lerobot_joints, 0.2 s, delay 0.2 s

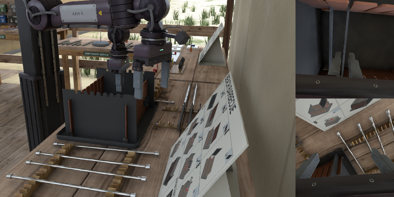R joints 31 -5 -3 68 -18 -99 23, 596 -144 221, 0 0 -100, 0 -100 0, 110. L joints 65 24 -114 103 -60 -31 9, 298 66 109, 1 0 -100, 40 -92 1, 15. Torso joints 945. Base. Camera 1006 -745 457, -54 77 -34, 81 58 2
{"right_j1.pos": 30.6, "right_j2.pos": -4.9, "right_j3.pos": -3.3, "right_j4.pos": 67.5, "right_j5.pos": -17.6, "right_j6.pos": -98.7, "right_j7.pos": 22.8, "right_grip.pos": 100, "left_j1.pos": 64.6, "left_j2.pos": 23.8, "left_j3.pos": -114.4, "left_j4.pos": 102.8, "left_j5.pos": -59.7, "left_j6.pos": -30.7, "left_j7.pos": 9.3, "left_grip.pos": 13, "t1.pos": 944.9, "forward.pos": 0.0, "left.pos": 0.0, "turn_left.pos": 0.0}

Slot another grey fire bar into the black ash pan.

{"right_j1.pos": 30.7, "right_j2.pos": -5.0, "right_j3.pos": -3.3, "right_j4.pos": 67.5, "right_j5.pos": -17.6, "right_j6.pos": -98.8, "right_j7.pos": 22.8, "right_grip.pos": 100, "left_j1.pos": 71.4, "left_j2.pos": 28.8, "left_j3.pos": -107.4, "left_j4.pos": 109.5, "left_j5.pos": -70.1, "left_j6.pos": -24.4, "left_j7.pos": 25.4, "left_grip.pos": 19, "t1.pos": 944.1, "forward.pos": 0.0, "left.pos": -0.1, "turn_left.pos": 0.0}
